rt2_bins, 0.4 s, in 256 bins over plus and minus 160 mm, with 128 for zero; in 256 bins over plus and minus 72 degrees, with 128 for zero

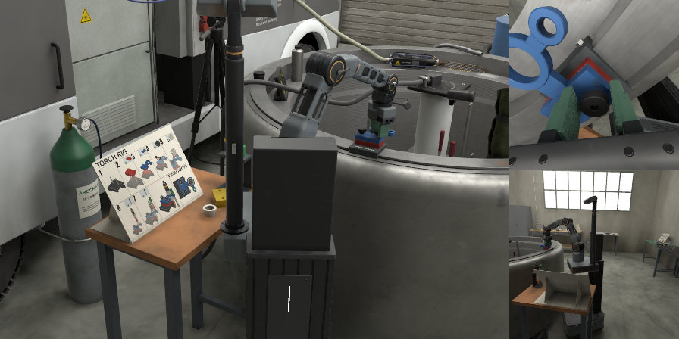R 384 -341 1120, 1 0 -100, -90 -43 -1, 37. Base. Camera -1694 105 1949, 90 0 -43, 1 -100 1

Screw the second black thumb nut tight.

0 128 129 128 128 129 213 155 128 128 128
